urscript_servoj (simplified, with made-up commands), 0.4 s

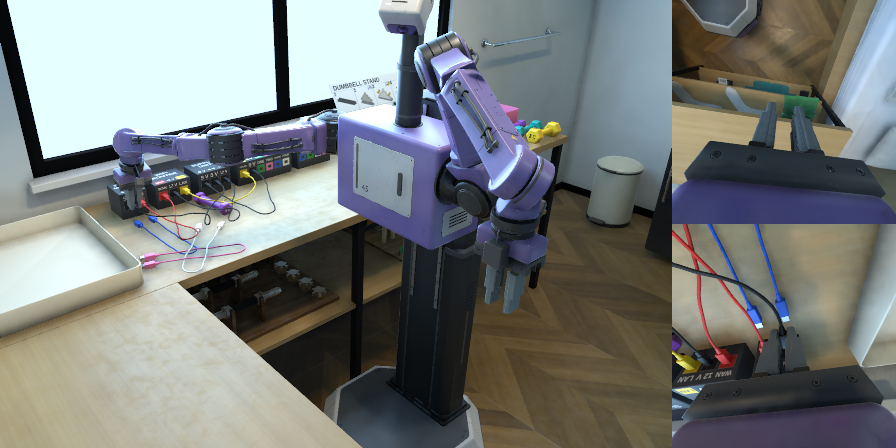R joints 91 12 -81 61 104 -82 42, 475 -690 70, 0 -23 -97, 100 0 0, 11. L joints 160 -14 -57 114 49 -81 -41, 330 486 276, 0 0 -100, 0 100 0, 24. Torso joints 682. Base. Camera 1034 918 801, -57 -69 -45, -77 64 0
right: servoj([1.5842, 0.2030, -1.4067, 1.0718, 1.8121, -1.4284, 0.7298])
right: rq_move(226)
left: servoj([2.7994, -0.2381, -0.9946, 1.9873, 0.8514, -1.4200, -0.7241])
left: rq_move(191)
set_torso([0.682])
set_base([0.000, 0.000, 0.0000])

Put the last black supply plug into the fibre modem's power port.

right: servoj([1.5596, 0.2626, -1.3872, 0.9953, 1.8039, -1.4082, 0.7312])
right: rq_move(255)
left: servoj([2.7983, -0.2365, -0.9950, 1.9865, 0.8511, -1.4186, -0.7251])
